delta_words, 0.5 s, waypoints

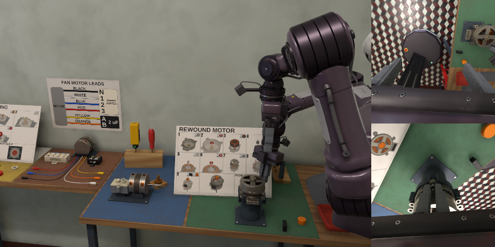R 303 656 1165, -13 99 -10, 61 0 -79, 8. L 236 380 901, 0 100 0, 19 0 98, 110. Base. Camera 1606, 0 35 94, 100 0 0

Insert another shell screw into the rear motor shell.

R down 1 tipleft 1 open 7 L away 1 cw 1 B500500500
